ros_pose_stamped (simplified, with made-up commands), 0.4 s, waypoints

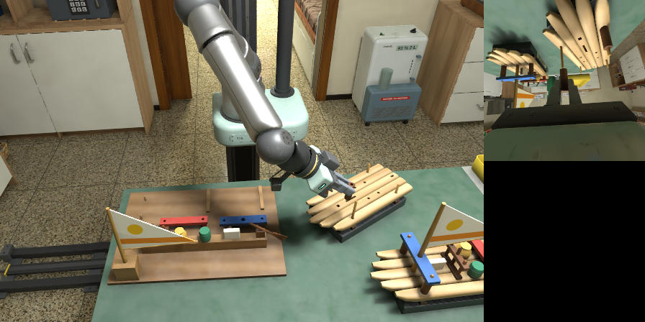R 539 200 171, -4 77 -63, -100 -5 0, 14. Camera 1148 -72 780, -77 4 -64, 7 100 -3
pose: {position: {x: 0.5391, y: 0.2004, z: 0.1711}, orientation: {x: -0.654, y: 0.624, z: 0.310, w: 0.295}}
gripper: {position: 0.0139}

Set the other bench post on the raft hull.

pose: {position: {x: 0.5414, y: 0.2208, z: 0.1648}, orientation: {x: -0.629, y: 0.630, z: 0.320, w: 0.324}}
gripper: {position: 0.0069}
